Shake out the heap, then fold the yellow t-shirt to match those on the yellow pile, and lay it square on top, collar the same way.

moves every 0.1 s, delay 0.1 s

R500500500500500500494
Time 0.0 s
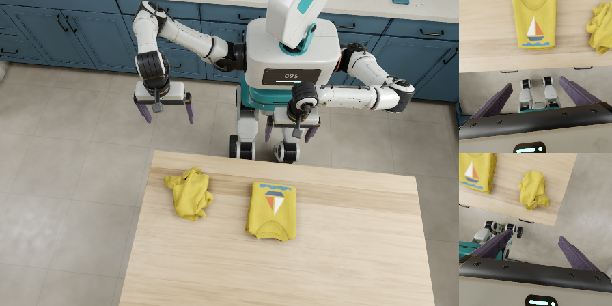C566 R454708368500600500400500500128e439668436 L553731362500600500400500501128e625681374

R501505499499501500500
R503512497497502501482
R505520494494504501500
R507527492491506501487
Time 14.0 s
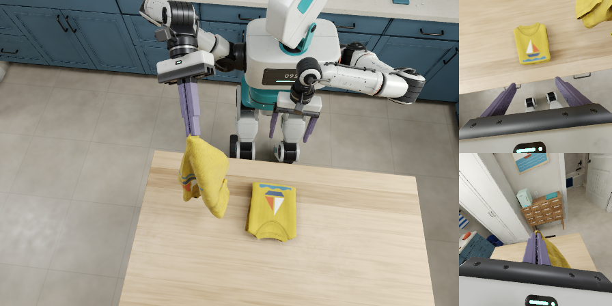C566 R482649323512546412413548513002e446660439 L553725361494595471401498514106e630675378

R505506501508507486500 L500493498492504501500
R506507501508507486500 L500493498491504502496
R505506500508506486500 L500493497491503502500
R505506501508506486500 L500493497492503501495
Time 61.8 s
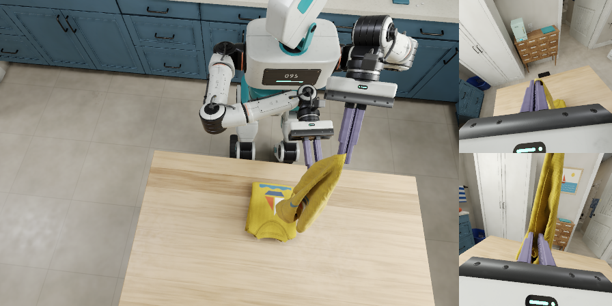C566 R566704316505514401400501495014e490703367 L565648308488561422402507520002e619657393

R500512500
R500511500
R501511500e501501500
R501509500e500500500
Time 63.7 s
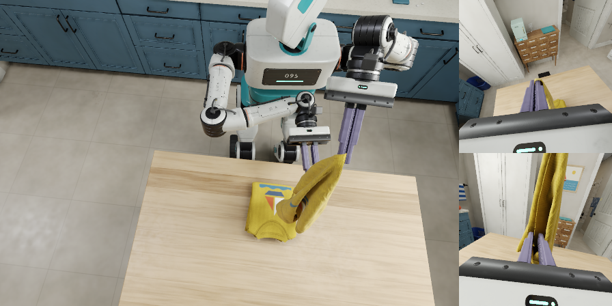C566 R566712316505514401400501495014e490707367 L565648308488561422402507520002e619657393

R500505496
R500505497501500500493
R501503498
R502500499500500500493
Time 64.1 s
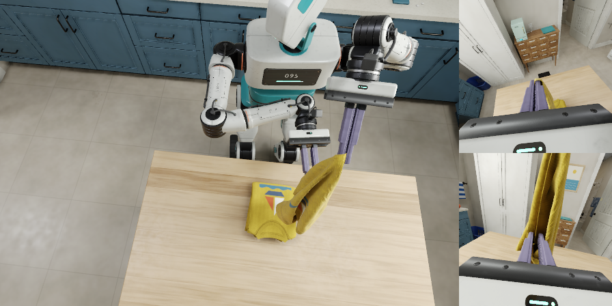C566 R567714314505514401400500495014e490708366 L565648308488561422402507520002e619657393

R503500500
R503500501
R501500501500500500495
R500500500
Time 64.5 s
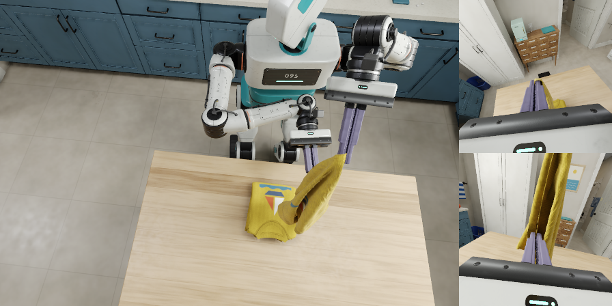C566 R568714314505514401400500495004e491708366 L565648308488561422402507520002e619657393

hold
hold
hold
hold
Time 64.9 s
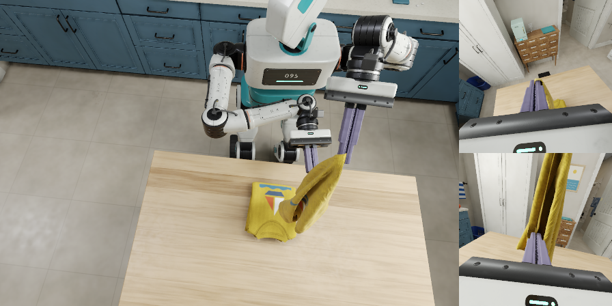C566 R568714314505514401400500495002e491708366 L565648308488561422402507520002e619657393

hold
hold
hold
hold
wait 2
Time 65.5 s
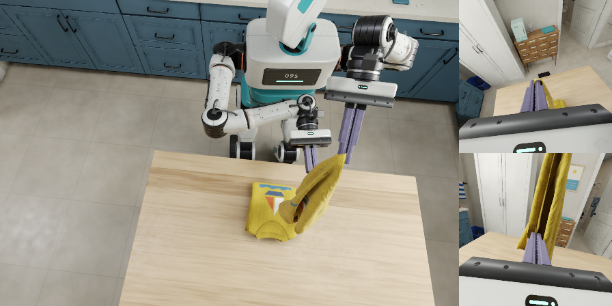C566 R568714314505514401400500495002e491708366 L565648308488561422402507520002e619657393

hold
hold
R499499506501497502500 L500500499
R496498512502494504500 L501500498
R490495518503492506500e476491505 L502500497500499500500
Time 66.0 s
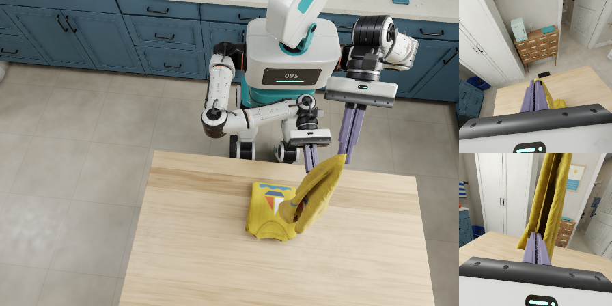C566 R568714314505514401400499495002e490707366 L565648308488561422402507520002e619657393

R486493521503490508500e468489508 L503501497
R482491519504489509500e462488512 L504502498501499501500
R479489514504489509500 L505501499
R477488508503490510500 L505501500501499501500
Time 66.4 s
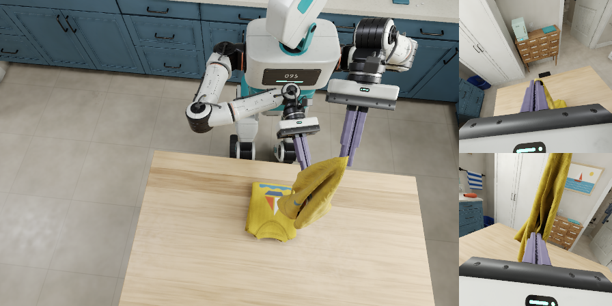C566 R561711323518521404403488479002e476703370 L566649306489561422402506519002e619658393

R477489504503490511500 L504501500501499501500
R476489503503491510500 L505502500501499502500
R474488502502492510500 L505502501501498502500
R474487501501492510500 L505501502
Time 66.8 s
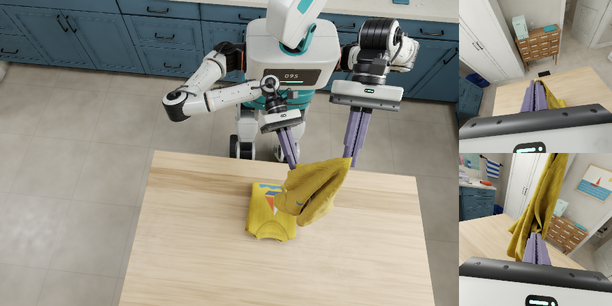C566 R551706326529529409410475464002e458701378 L569649306489562422402504518002e621658392

R473486501502492509500 L505501502502499501500
R473486501502492509500 L506502501502499501500
R474485501502492509500e476496526 L506503501502499501500
R475484500502492510500 L506502502501498502500
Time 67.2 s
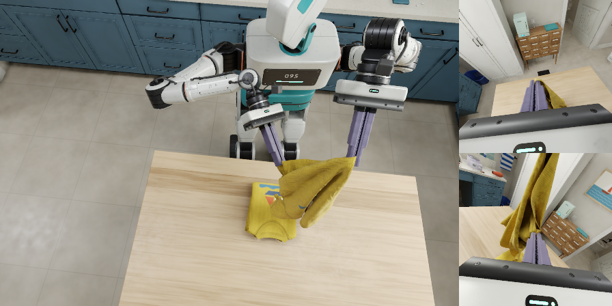C566 R539700326535536413420463452002e444700390 L571650307489564424401502516002e622658392

R477482499502492511500 L505502503501498502500
R479480497501492512500 L505503503502499501500
R480478494501493511500 L506504503502499501500
R481478492501494511500 L506504503502498502500
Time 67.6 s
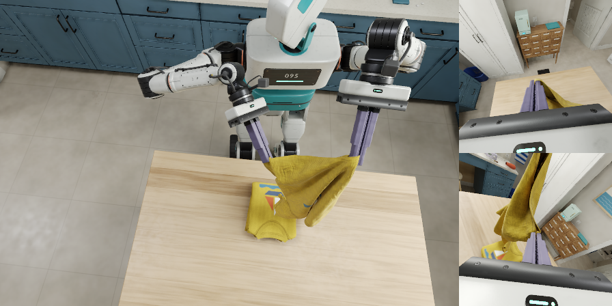C566 R529692326539544419434453442002e438698397 L573651308489565425401499514002e625658392

R483478491501494511500 L506504504502498502500
R484477490501494511500 L506504504502499501500
R486476490500493511500 L506505504502499501500
R488475491500493512500 L505505505502499501500
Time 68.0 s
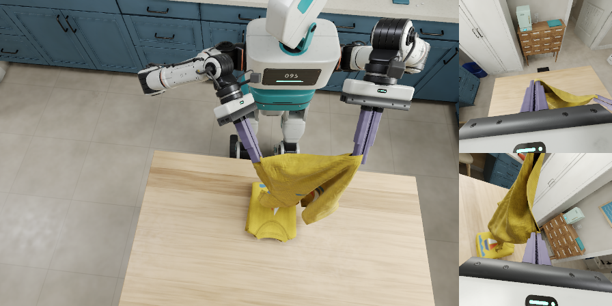C566 R522683322540551424446446436002e440693397 L576653310489566426401497511002e628659392

R490475491501493512500 L505505506502498501500
R492473492501492512500 L505505506502498501500
R493472492502492512500 L505506506502499501500
R494473493502492512500e526473495 L505506506502499501500
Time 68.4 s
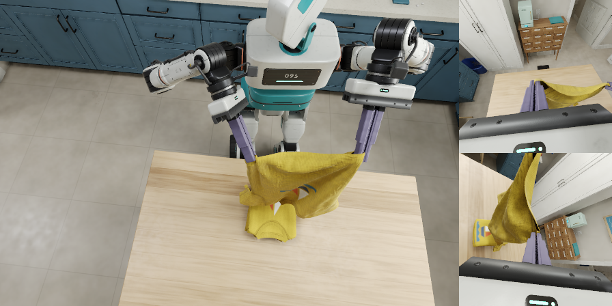C566 R517672318539559429464439430002e448685393 L578655312490568428401495509002e631659392

R496475494501492511500e527473497 L504505506502499501500
R497479495501493509500e524479498 L502504505502499501500
R498486497501495506500 L501503504
R499493499500498503500 L501502501
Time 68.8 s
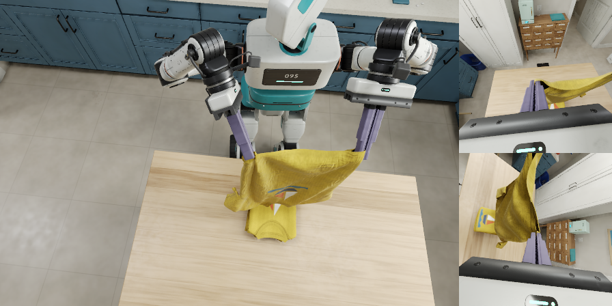C566 R515660316537568437487437424002e460674391 L580658315490570430401493507002e634660392

hold
L500500500
hold
hold
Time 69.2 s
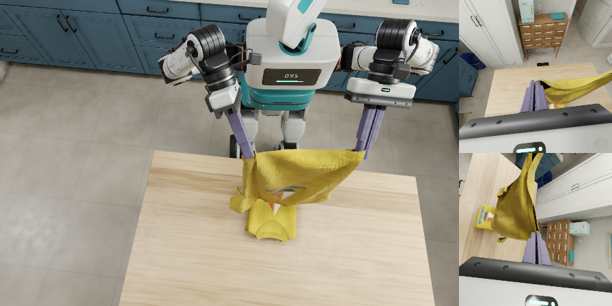C566 R514658315536569438490436423002e462672391 L580658315490571430401493507002e635660392

hold
hold
hold
hold
